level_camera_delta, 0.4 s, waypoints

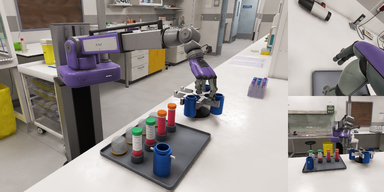R 229 287 731, 1 100 0, 35 0 -94, 60, tips 15 10 122, 24 85 123, 7 85 123, -8 31 78, -18 32 70. Base. Camera 454, 0 37 93, 100 0 0

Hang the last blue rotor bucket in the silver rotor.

R418512394500551501501t500500500m500500500r500500500l500500501
